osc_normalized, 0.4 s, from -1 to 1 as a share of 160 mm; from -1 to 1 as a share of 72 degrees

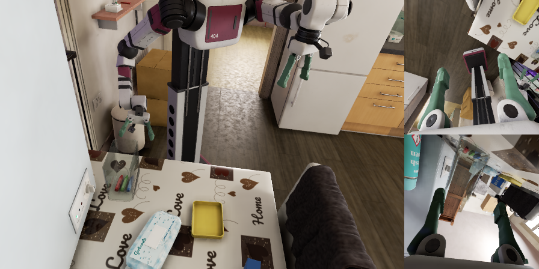R 176 -438 103, 87 -49 -8, 47 86 -17, 100. L 526 -57 407, 0 0 -100, 0 -100 0, 100. Camera 942 -767 739, -60 52 -60, 60 80 9

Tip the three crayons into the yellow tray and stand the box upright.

[-0.005, -0.128, -0.050, 0.073, -0.114, -0.079, -1.00, 0.000, -0.001, 0.000, 0.000, 0.000, 0.000, -1.00]
